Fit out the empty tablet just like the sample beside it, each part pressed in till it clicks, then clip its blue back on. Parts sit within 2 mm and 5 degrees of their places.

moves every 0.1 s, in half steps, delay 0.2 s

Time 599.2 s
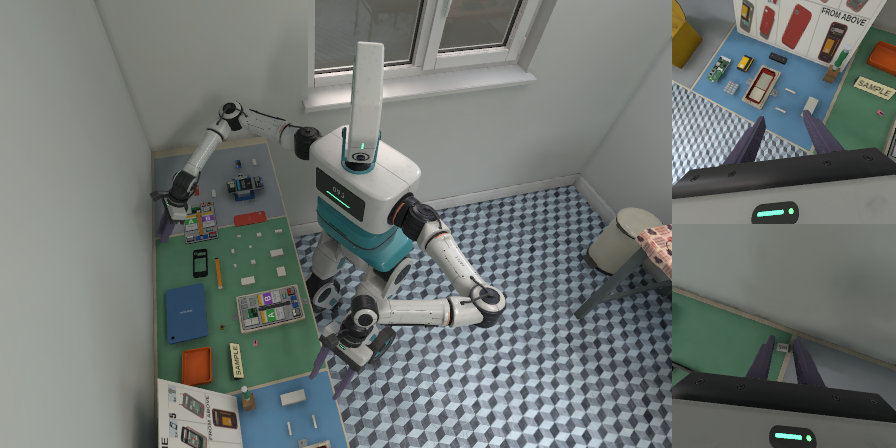C551 R355822488455586477454500589034e421741566 L508789343467587462424500565070e605732374

R500506500e499498498
hold
hold
R500502500500500500488
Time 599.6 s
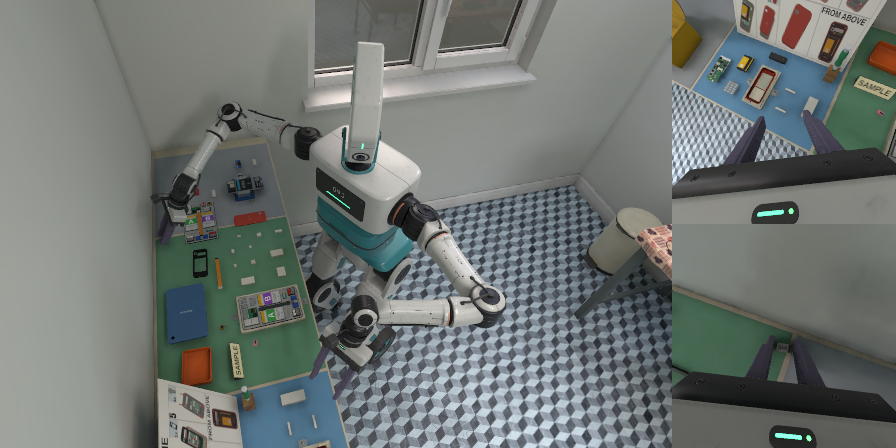C551 R355825488455586476454500589034e420741565 L508789343467587462424500565070e605732374

hold
R500500500
hold
hold
hold
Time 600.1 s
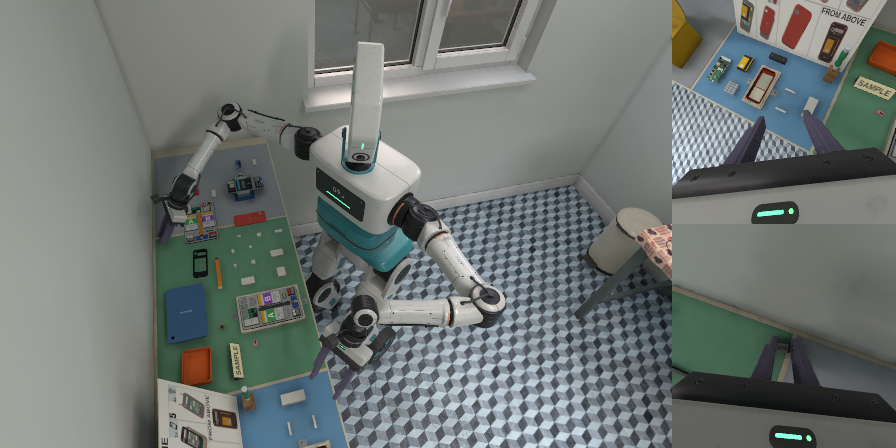C551 R355825488455586476454500589025e420741565 L508789343467587462424500565070e605732374

R502486499
R503472498
R514458489500502500500
R532450479
R554466462500504500500
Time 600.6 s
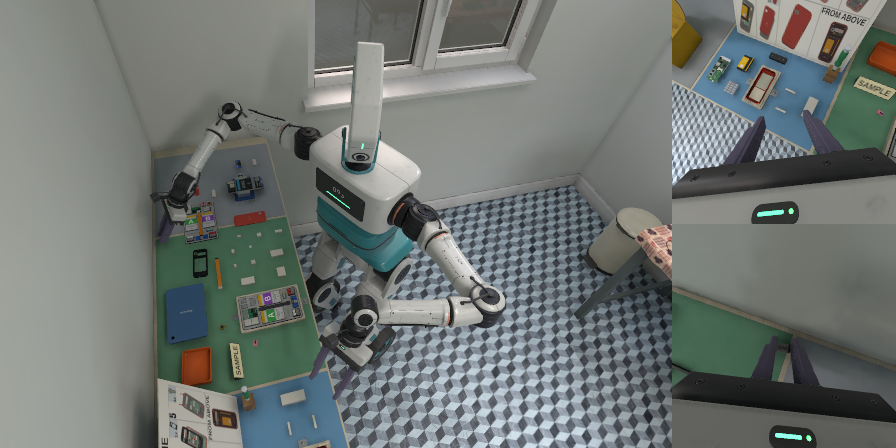C551 R355822487455586476454500589025e421740566 L508789343467587462424500565070e605732374

R575488447500506500500
R588500438500506500500
R593500434500506500500e480492450
R596500434502506499500e475492439
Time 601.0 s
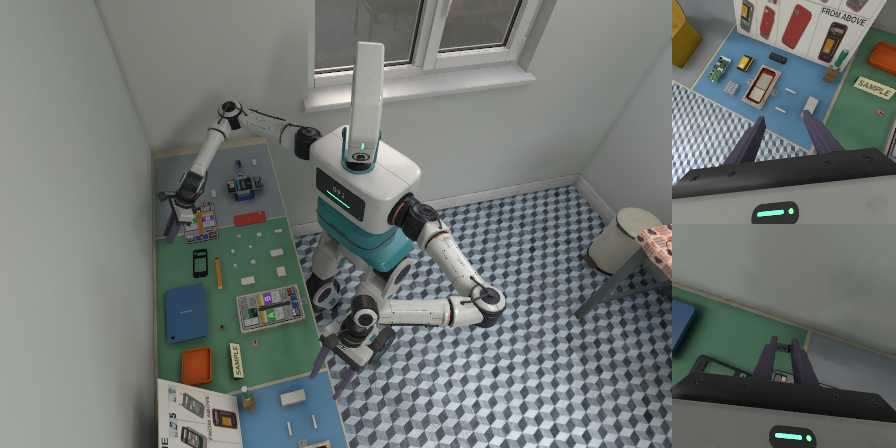C551 R367815480454586478457500590025e420739564 L508789343467587462424500565070e605732374

R596500434502506499500e475496426
R594504436500506497500e478496417
R593502434499506498500e482498411
R595500433500506500500e487500398
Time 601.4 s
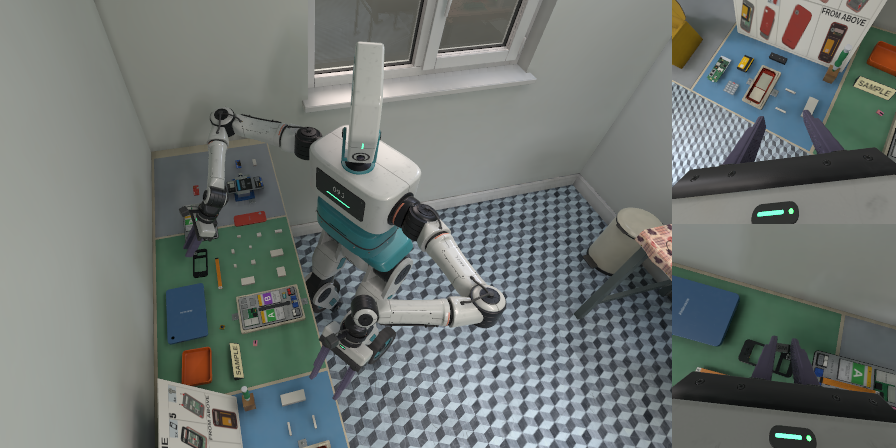C551 R388815465453586480461500592025e415738551 L508789343467587462424500565070e605732374

R596500434500504500500e493502396
R596500434499504498500e504504390
R593500434499506498500e511508387
R593500434502506499500e522510382
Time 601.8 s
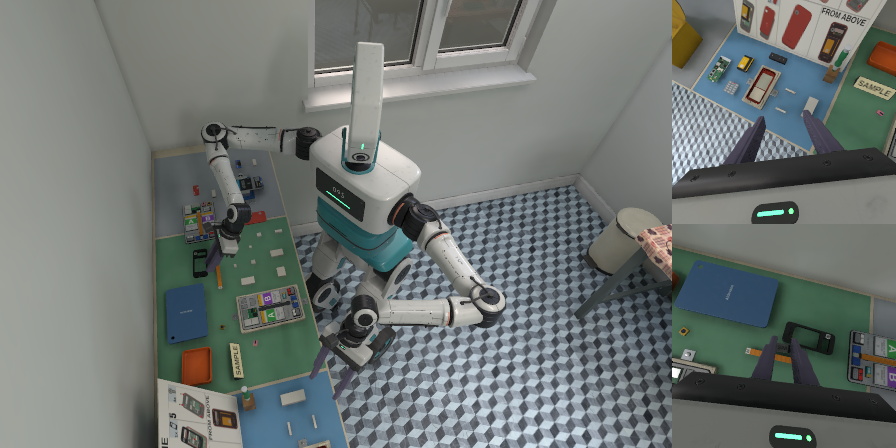C551 R409815450452586482465500594025e412738529 L508789343467587462424500565070e605732374

R594502436500506500500e532508385
R593504437499504498500
R587504439499504498500
R570508451500504500500
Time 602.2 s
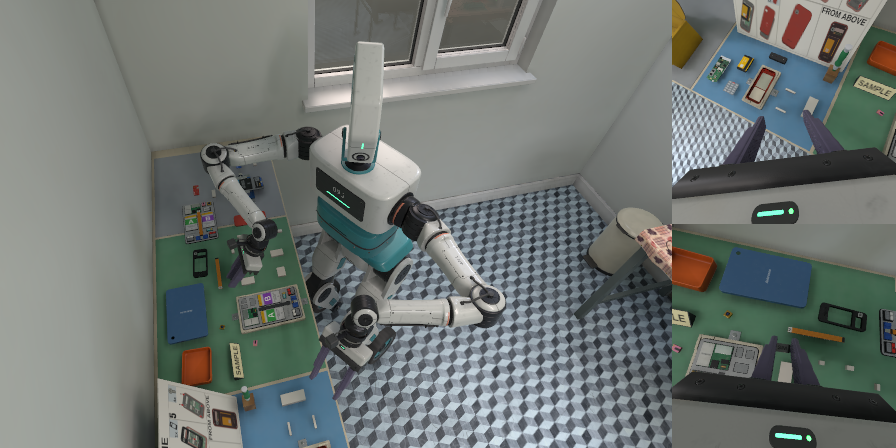C551 R430815436451586485470500595025e417740503 L508789343467587462424500565070e605732374

R549512466500504500500
R526510481
R511506492
hold
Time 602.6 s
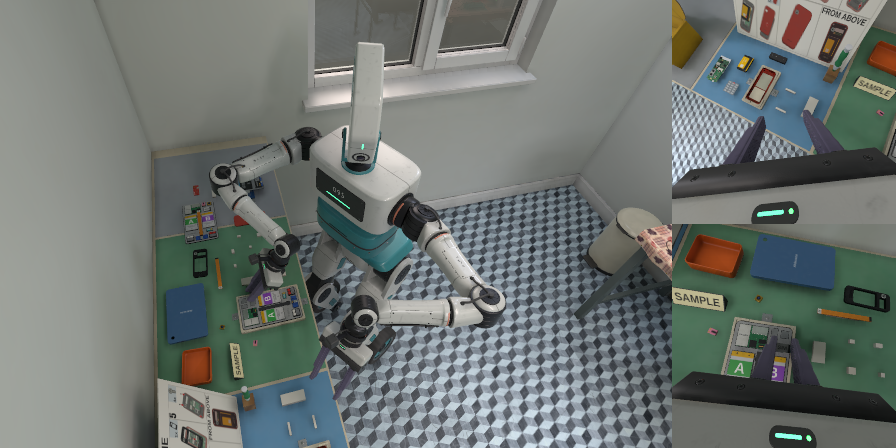C551 R446816425451586487473500596025e426743486 L508789343467587462424500565070e605732374

hold
hold
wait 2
R496504498
R490508497
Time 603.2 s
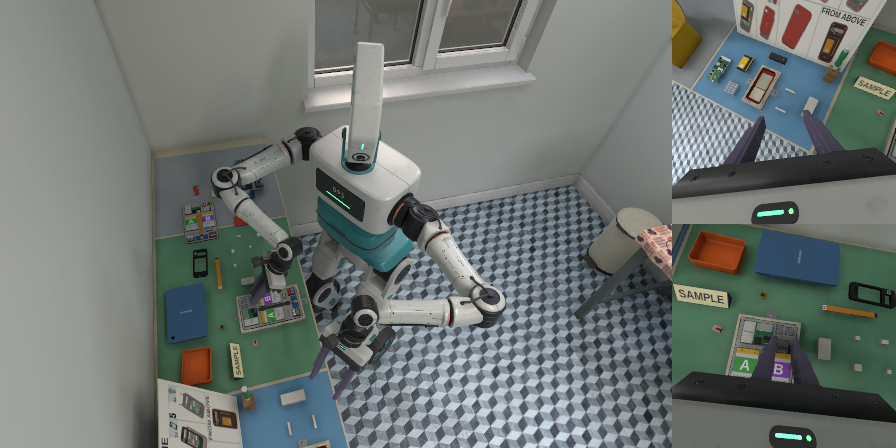C551 R448817424451586486473500596025e427744484 L508789343467587462424500565070e605732374

R490510497
R490510497
R494508499
R497506500
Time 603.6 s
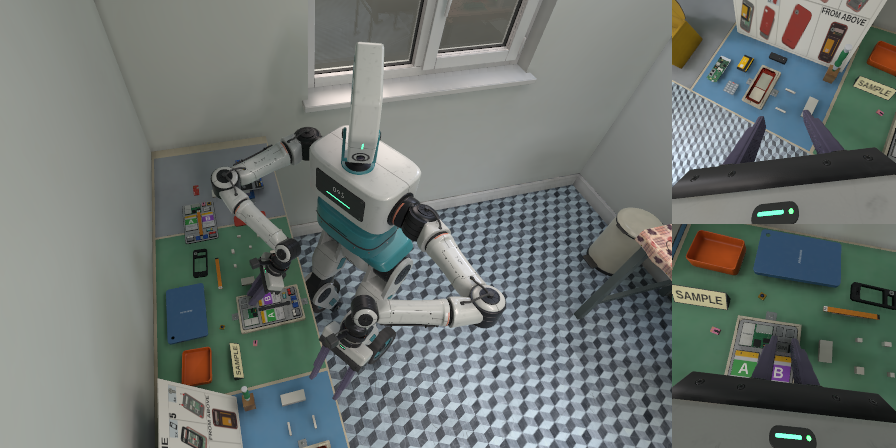C551 R446819423451586486473500596025e427744485 L508789343467587462424500565070e605732374

R500506500
R500506500500500500510
R500504500500500500506
hold
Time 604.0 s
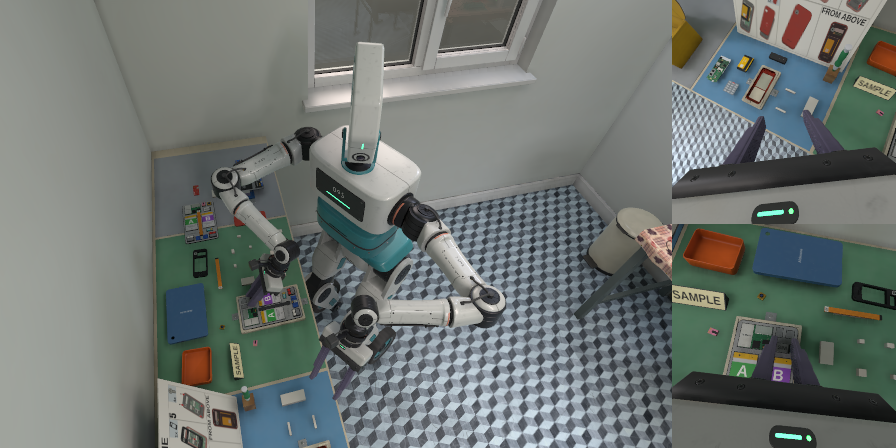C551 R445820423451586486473500596025e427745485 L508789343467587462424500565070e605732374

hold
hold
hold
hold
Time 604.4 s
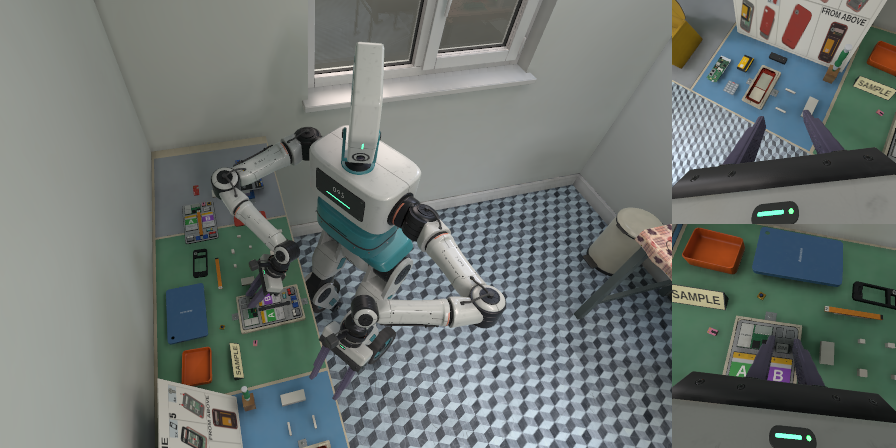C551 R445821423451586486473500596031e427746485 L508789343467587462424500565070e605732374

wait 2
R500490500
R500482500500500500469
R500488500
hold
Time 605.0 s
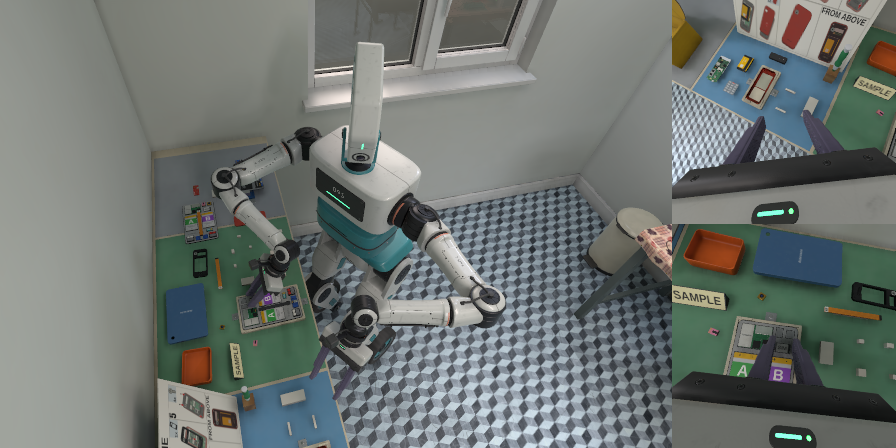C551 R445820423451586486473500596031e427745485 L508789343467587462424500565070e605732374

hold
hold
hold
hold
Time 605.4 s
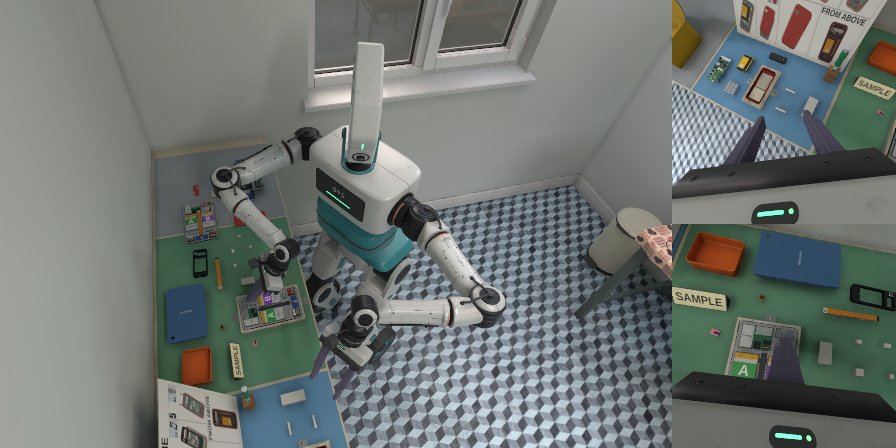C551 R445818423451586486473500596000e427744485 L508789343467587462424500565070e605732374

R499508498
R499518498
R499518498
R500514500
R501518502
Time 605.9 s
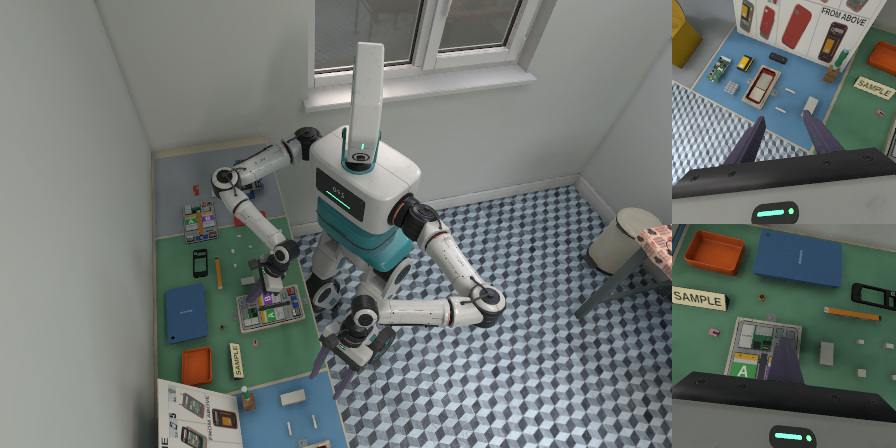C551 R445820423451586486473500596000e427745485 L508789343467587462424500565070e605732374

R501522502
R501526502
R501530502
hold
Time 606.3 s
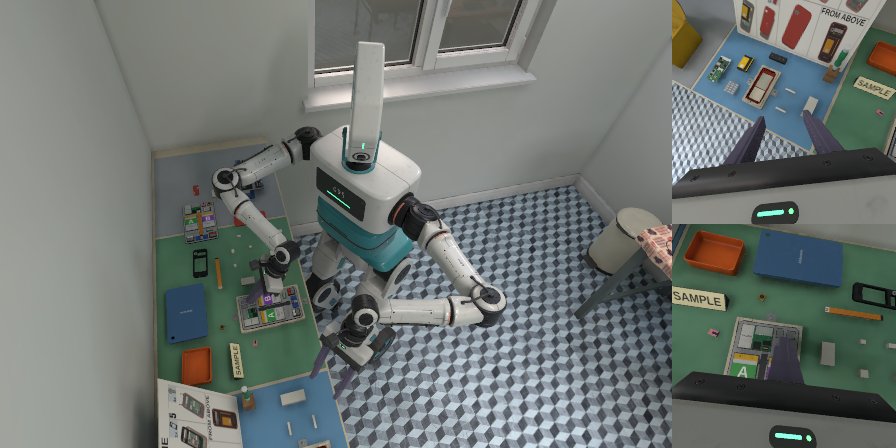C551 R445820423450586486473501596000e427746485 L508789343467586462424500565070e605732374

hold
R500512500
R500496500502500496532
R500486500
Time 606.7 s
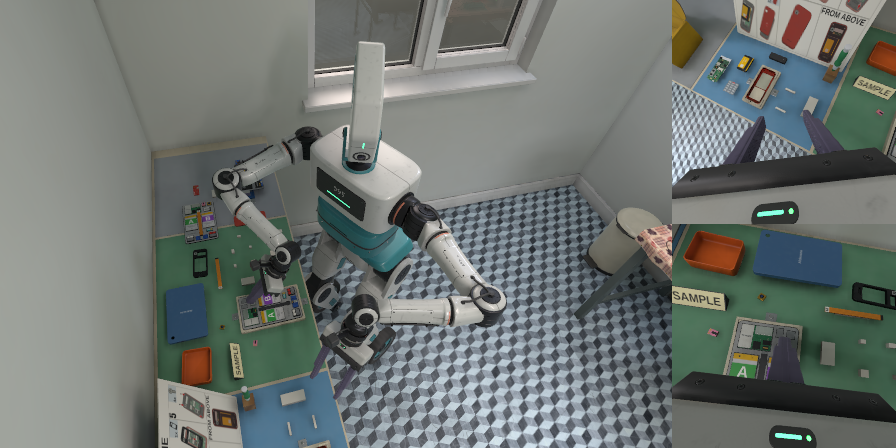C551 R445821423450585486473500596000e427746484 L508789343467586462424500565070e605732374

R500480497e500480497
R504476482500504497500e509480486
R509474461501508494500
R515484432501512492500
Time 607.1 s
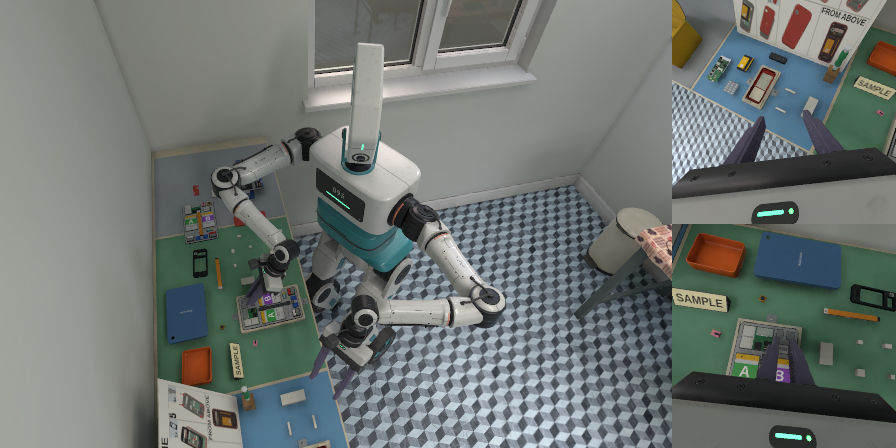C551 R445818422451586487474500597027e427744485 L508789343467587462424500565070e605733374

R520496409503516490500
R523504396502518489500
R523510396500516490500
R519514414498514491500
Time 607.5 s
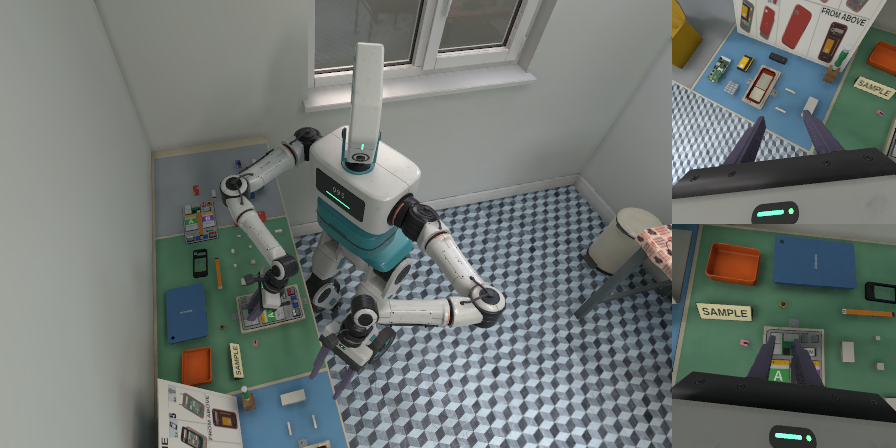C551 R449815406456590494484499599032e436743475 L508789343467587462424500565070e605733374

R514518435498512494500
R506514461498506497500
R503508483
R501504494497500500500
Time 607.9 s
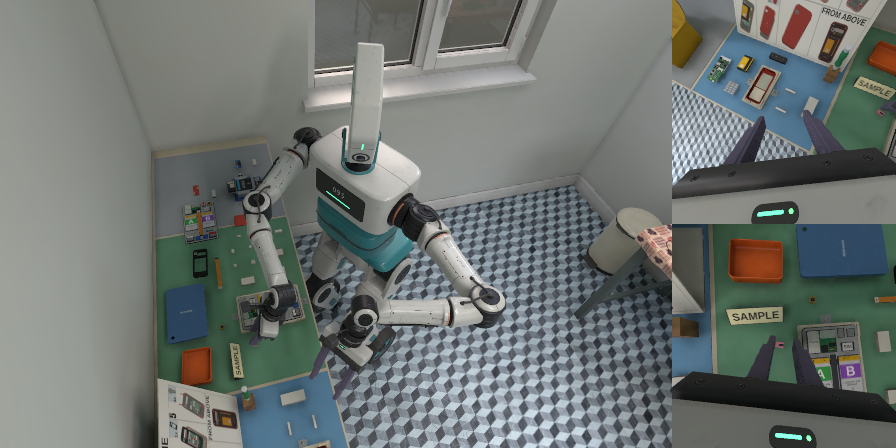C551 R453818389461592499495499600032e454747462 L508789343467587462424500565070e605733374

hold
hold
R496508501
R494516502500502500500
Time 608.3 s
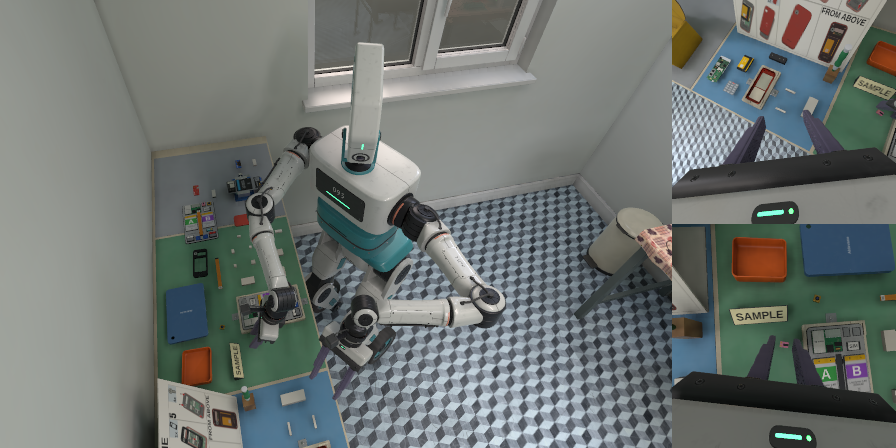C551 R453819388462592498495500600032e457747460 L508789343467587462424500565070e605733374

R493518500
R494518499
R497518500
R500516500
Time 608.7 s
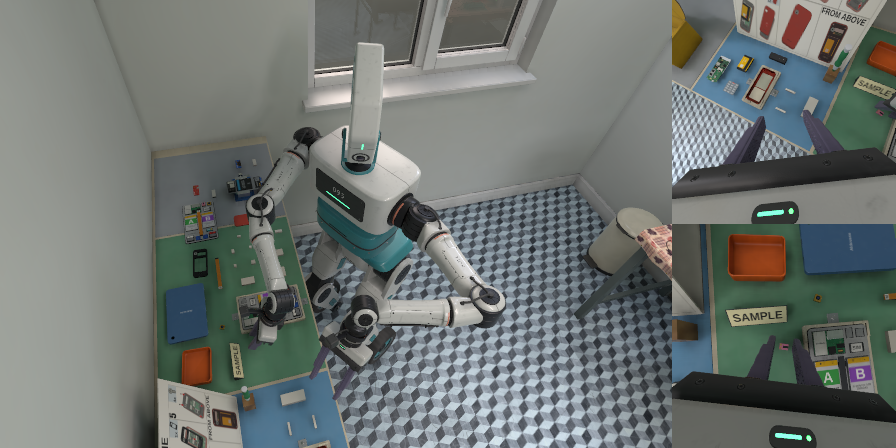C551 R452822388462592499496500600032e457749461 L508789343467587462424500565070e605733374

R500512500
R500506500
R500502500
R500500500500500500482
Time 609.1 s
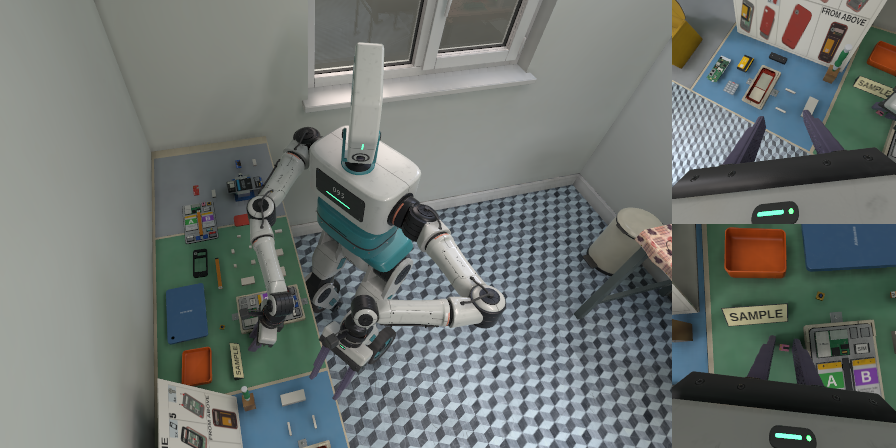C551 R451825388462592499496500600032e457751461 L508789343467587462424500565070e605733374

hold
hold
hold
hold
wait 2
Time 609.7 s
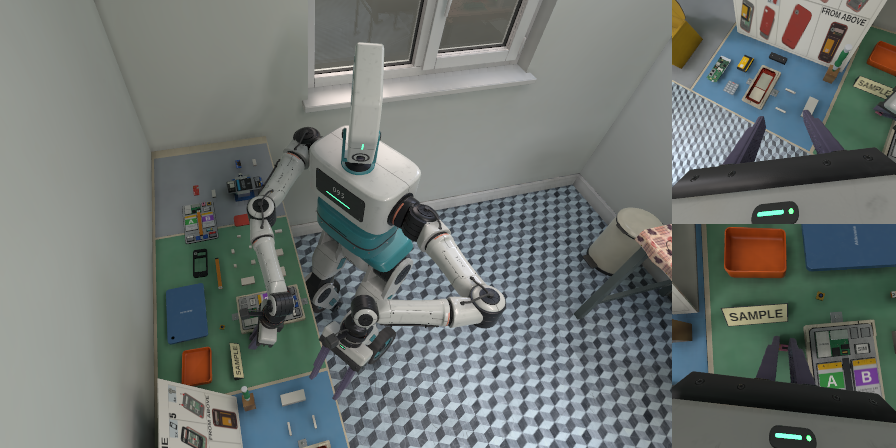C551 R451825388462592499496500600017e457751461 L508789343467587462424500565070e605733374

hold
R500488500
R500472503500496500500
R498458507500486500500
R494452512500472500500
R490466520502456499500
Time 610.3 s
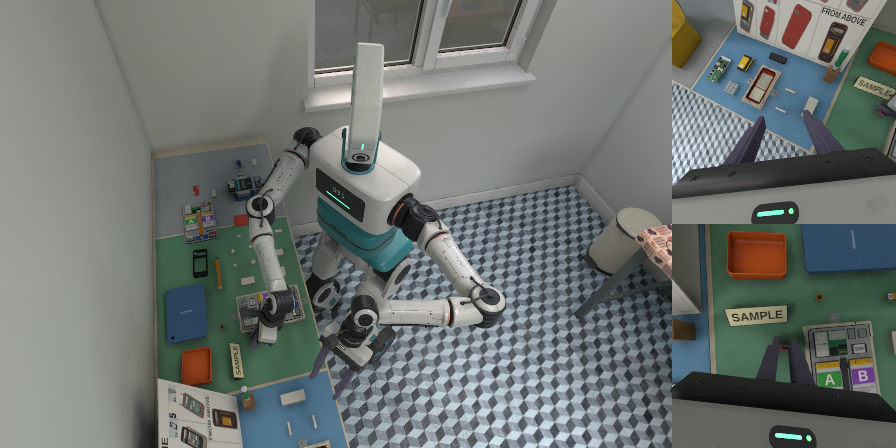C551 R451822388462592498495500600017e456749461 L508789343467587462424500565070e605733374

R487488529502442499500
R485500536500436500500
R484500539500436500500
R488500541502436499500
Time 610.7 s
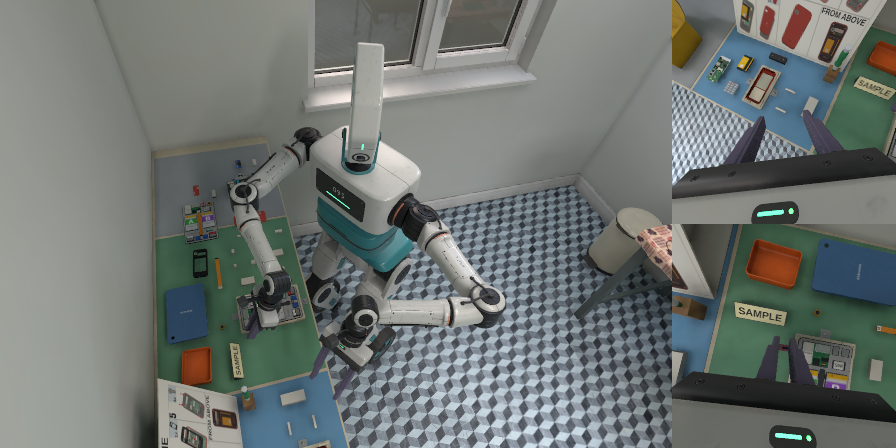C551 R449815392464592486463500593017e441744470 L508789343467587462424499565070e605733374

R490500540502436499500
R488502541502436499500
R486502542502436499500
R488500541500436500500
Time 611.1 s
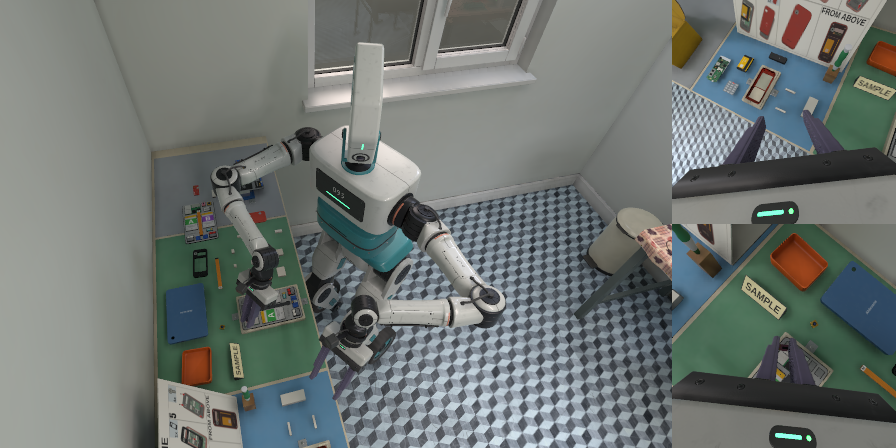C551 R446815401475592470423500564017e426743486 L508789343467587462424499565070e605733374

R488500541500436500500
R488504541502436499500
R490506540500436500500e483498557
R492508533500444500500
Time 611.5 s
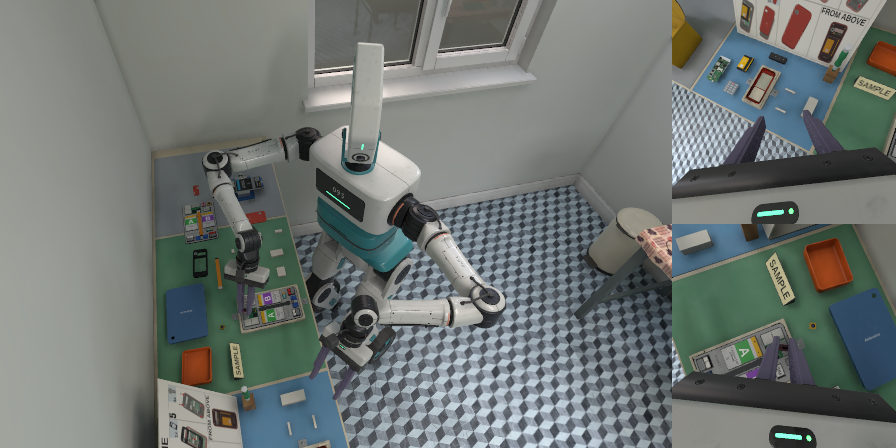C551 R443815411492592462402500520017e417743504 L508789343467587462424499565070e605733374

R495510524500456500500
R497510512500474500500
R498506504501490502500
R500502500501496502500
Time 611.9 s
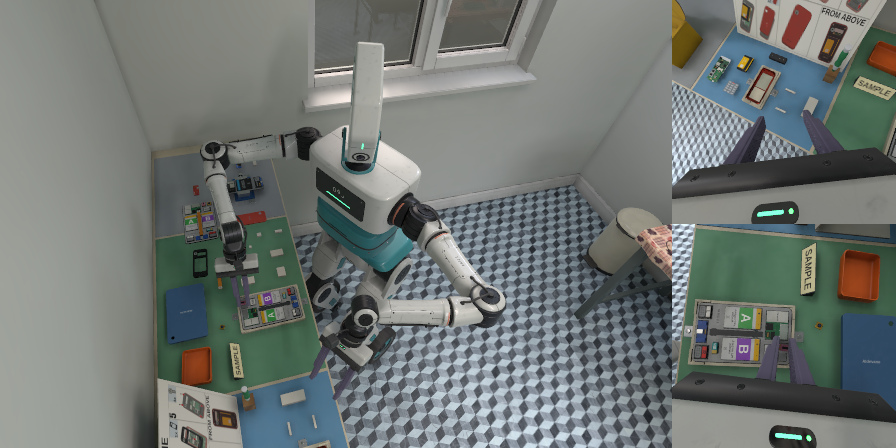C551 R442817418509592462402500478017e414743514 L508789343467587462424500565070e605732374

hold
hold
hold
hold
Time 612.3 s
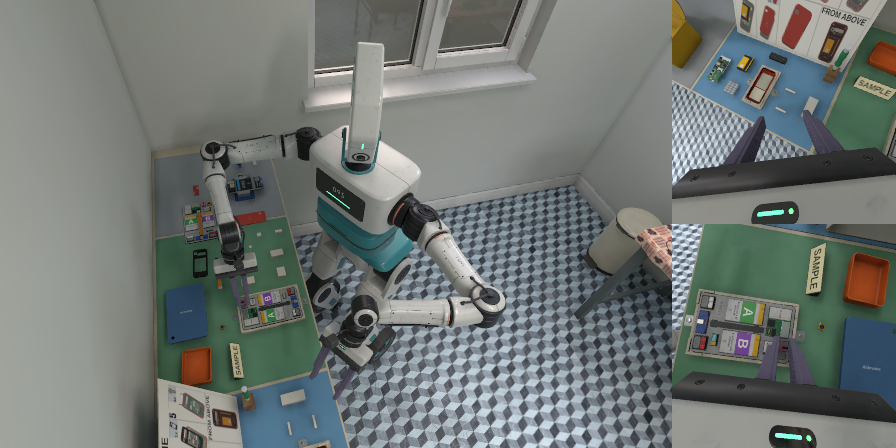C551 R441817418510592463404500473017e414744515 L508789343467587462424500565070e605732374

R500504497
R502508496
R501512494
R501510494
R502508496
R500506497
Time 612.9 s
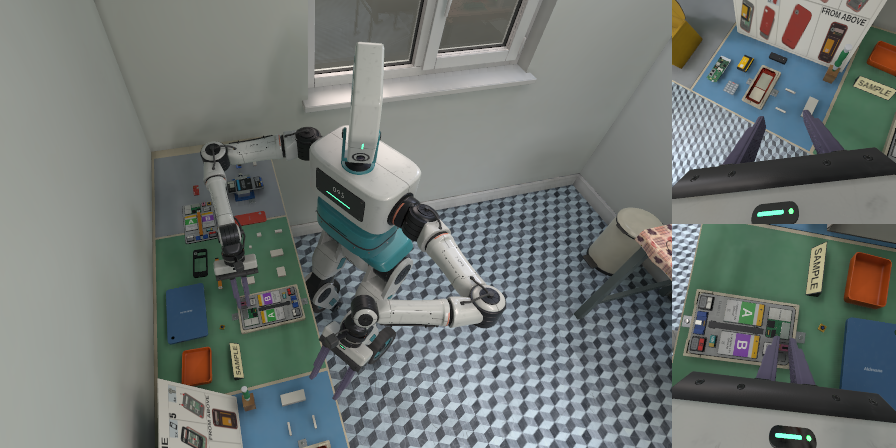C551 R441819418510592463404500473017e414744514 L508789343467587462424500565070e605732374

R500506500
R500506500500500500510
R500504500500500500506
hold
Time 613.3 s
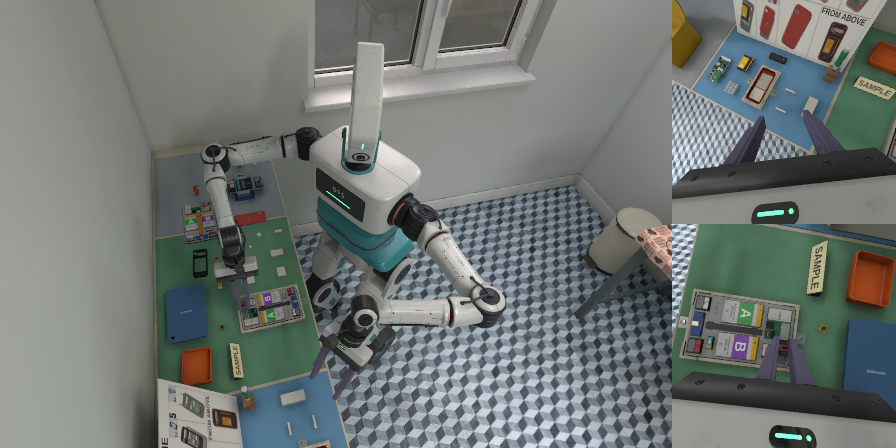C551 R442821417510592463404500473017e414745513 L508789343467587462424500565070e605732374

hold
hold
hold
hold
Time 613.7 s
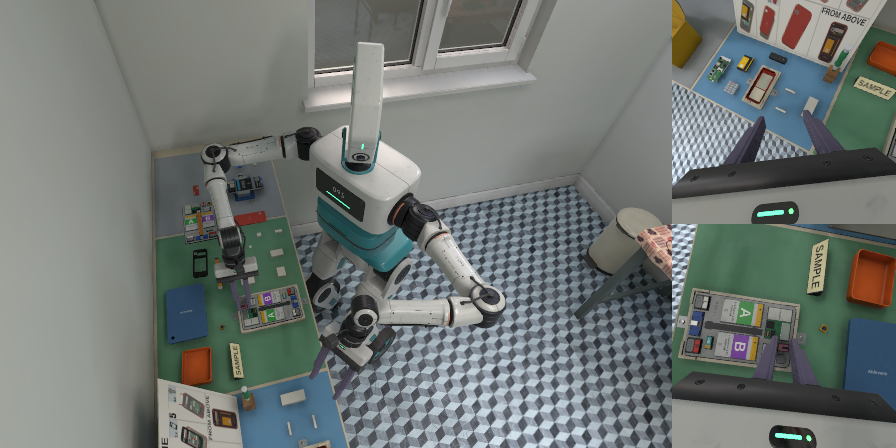C551 R442821417510592463404500473023e414746513 L508789343467587462424500565070e605732374

hold
R500490500
R500482500500500500477
R500486500
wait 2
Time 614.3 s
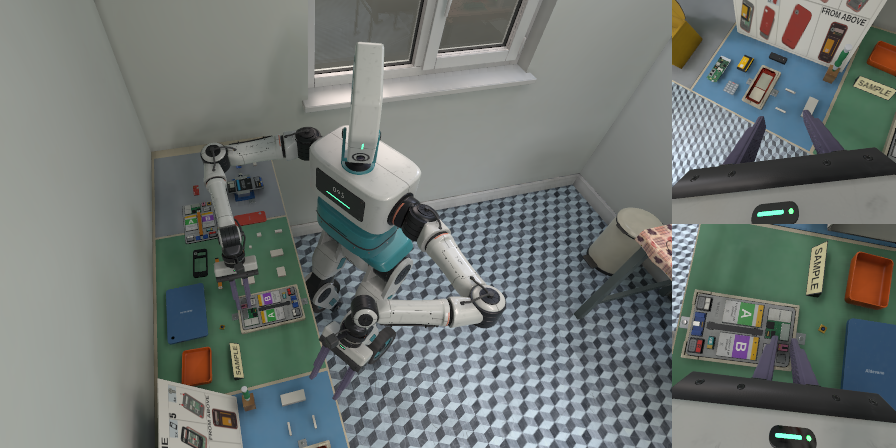C551 R442820417510592463404500473023e414745513 L508789343467587462424500565070e605732374

hold
hold
R500502500
R502510499
R500518497
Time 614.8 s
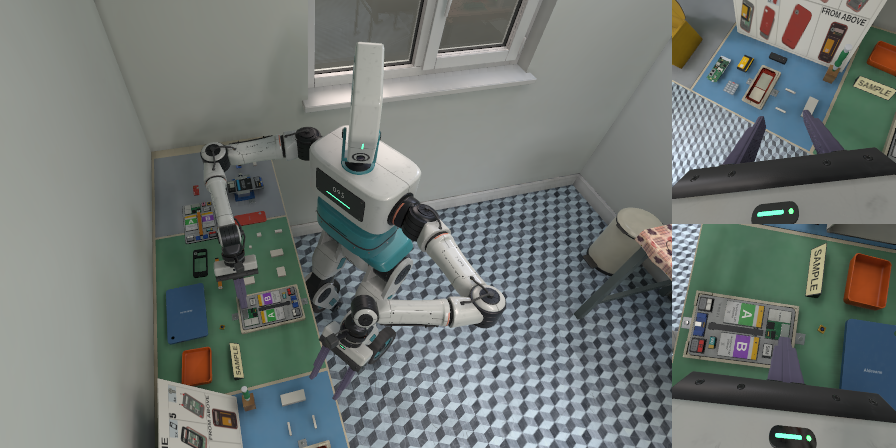C551 R442819417510592463404500473000e414744513 L508789343467587462424500565070e605732374

R500518497
R502514499
R500518500
R500522500
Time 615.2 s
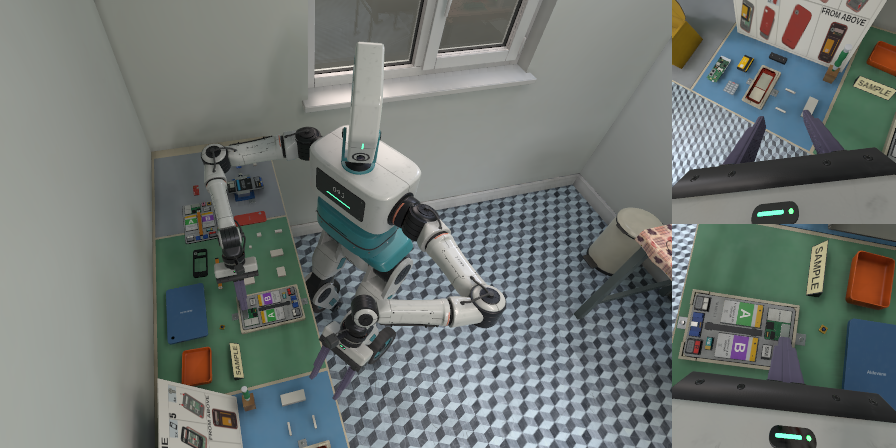C551 R442821417510592463404500473000e414746513 L508789343467586462424500565070e605732374

R501526502
R501530502
hold
hold
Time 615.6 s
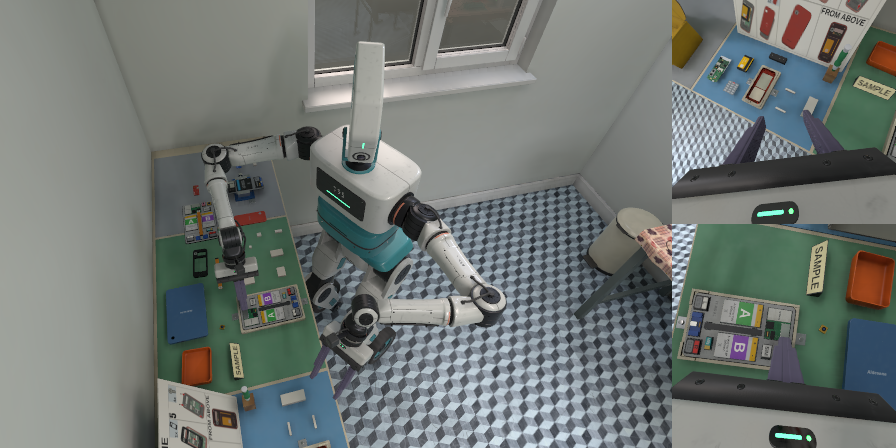C551 R442821417510592462404499473000e414746513 L508789343467586462424500565070e605732374

R500510500 L493508500500502500460
R500494500502500499540 L485512506500506500460
R500486500500500500540 L467518522500514500460
R498480501498502501540 L448522538500520500472
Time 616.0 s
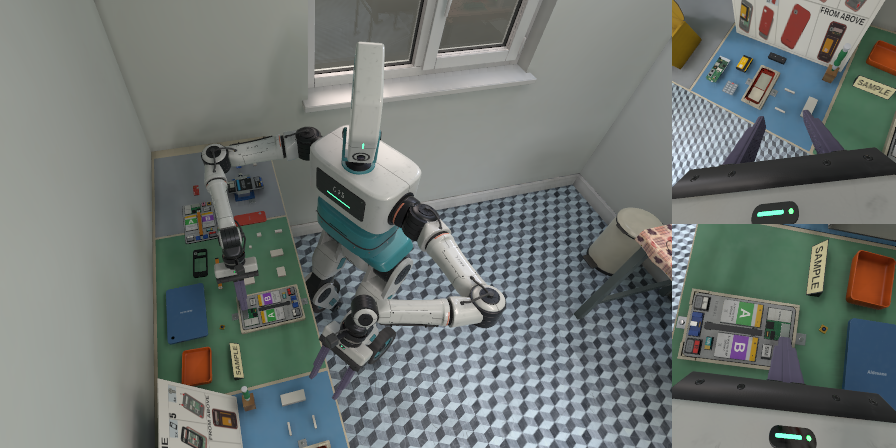C551 R442821417510592463404500473000e414746513 L507790343467586462425500566068e605732374

R487476509499510498540 L428526551500526500500
R473472520499520498540 L416530557498528501500
R453474537497530500532e490480554 L409528562498528501500e431498484
R436476552494540499500e491482572 L409526565500528503500e426496487
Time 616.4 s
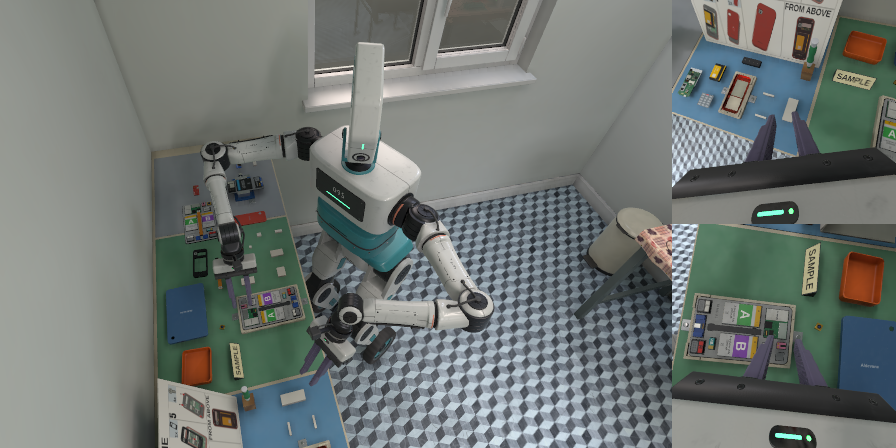C551 R439816418508592462402500479049e414744515 L494795352461586468437500577029e597733371

R425470560494544499500e495486581 L410526566500530503500
R421462565496544501500e499486583 L411530565500530500500
R420458564496544501500e504482579 L410528564500528500500
R419456565496544501500 L410528564500528503500
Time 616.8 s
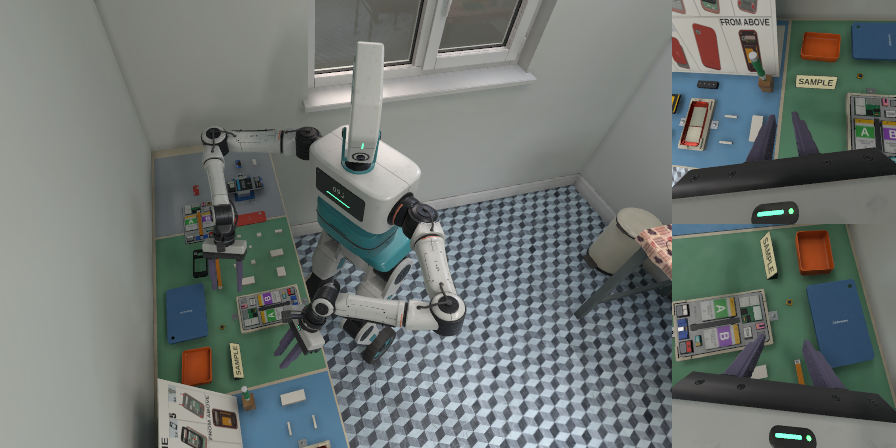C551 R425810430496591458400500509070e412741529 L474802367454586477455500589029e580733369

R420456567497544502500 L410526564500530503500
R423456567497544502500 L412528562500530503500
R421456565497544502500 L410528564500528503500
R423458564497544502500 L410526564500528503500
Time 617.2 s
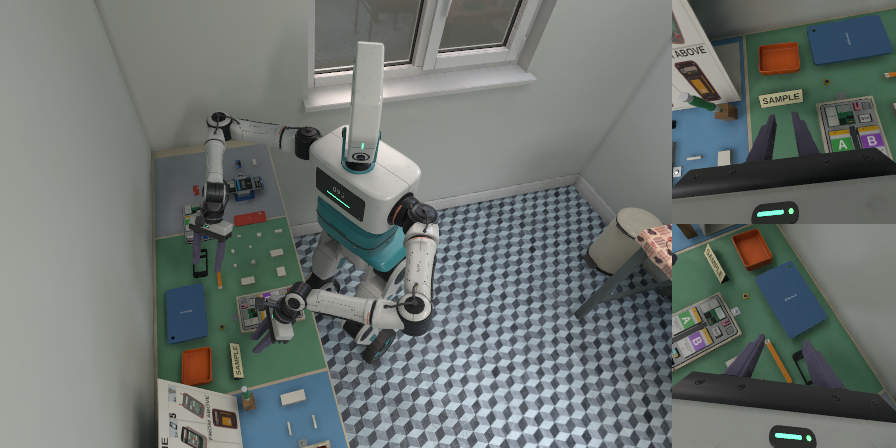C551 R407800445481589458409500542070e414737546 L454808381450586488476500597029e561736370

R432464555497540502500 L413526561500528503500e419518532
R446470545498534504500e508492521 L420528557500528503500
R466482528500524503500e504492512 L436524545500524503500
R485490513498514501500e502492503 L455520533501518502500
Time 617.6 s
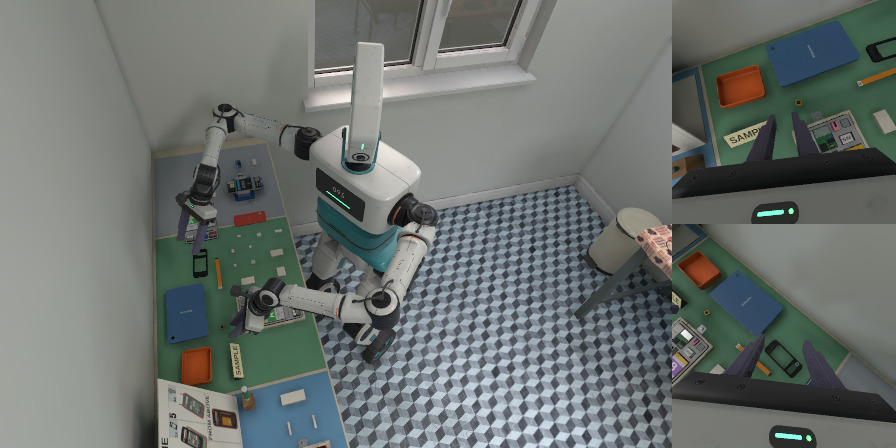C551 R391791458467587464427501568070e417736557 L434814395448585499498500600029e543741376

R495498504 L476514518500512500500
L489508506
hold
hold
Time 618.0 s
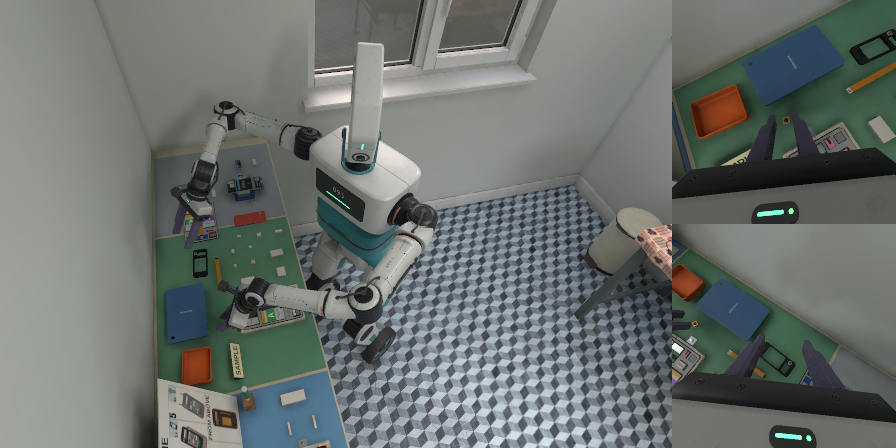C551 R388789461463587466434501575070e418735558 L425818401448585505510500599029e533745381

L502500499
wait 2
L496508501500502500500
L492514503
L491518504500502500500
